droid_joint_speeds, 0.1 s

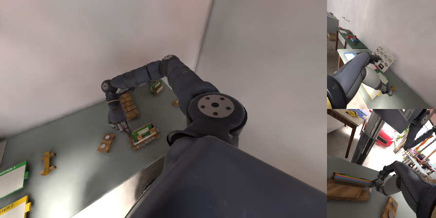R joints 77 47 -97 87 132 -87 -104, 408 -191 975, -24 10 -97, -72 65 24, 20, tips 15 28 125, 24 64 126, 6 63 126, -10 40 65, -21 39 59. L joints 2 38 69 141 79 -92 66, 361 400 1288, 66 -62 -43, -73 -66 -17, 96, tips 15 12 123, 21 -106 124, 4 -106 125, -13 -107 122, -28 -104 102. Torso joints 785. Base. Head -57 52. Camera 92 -62 1490, 34 -52 -78, -84 -54 0

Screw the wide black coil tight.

[0.19, 0.62, -0.27, 0.76, -0.14, 1.41, 1.66, 0.95, 0.000, 0.052, -0.007, 0.001, 0.030, -0.008, 0.000, -0.011, -0.006, 0.000, 0.000, 0.000, 0.000, 0.000, 0.000, 0.00, 0.00, -0.02, -0.03, -0.02, 0.01, -0.03, 0.00, 0.000, 0.000, 0.000, 0.000, 0.000, 0.000, 0.000, 0.000, 0.000, 0.000, 0.000, 0.000, 0.000, 0.000, 0.000, -0.002, 0.000, 0.000, 0.00, 0.00, 0.00]
